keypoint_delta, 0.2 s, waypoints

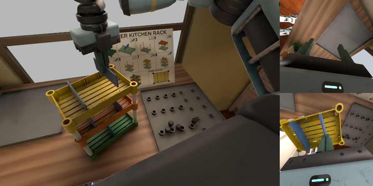R -110 231 337, 0 100 0, 75 0 67, 2. L -510 272 225, 0 100 0, -67 -1 74, 80. Base. Camera 546, 0 71 70, 100 0 0

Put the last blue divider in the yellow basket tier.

R501508498503500504497500498 L500500500 B500500500
